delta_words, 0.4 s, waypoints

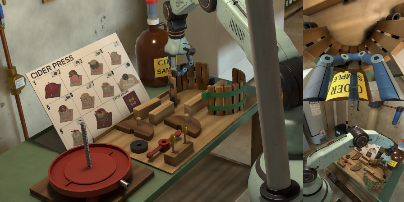R 40 775 1705, -1 100 0, -100 -1 -8, 7, tips 0 -10 142, 7 -1 139, -13 9 144. Base. Camera 865, -4 46 89, 100 8 0

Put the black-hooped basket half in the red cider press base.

R right 1 up 2 away 1 tipaway 0 close 2t500514492i482501492m525480480 B500500500
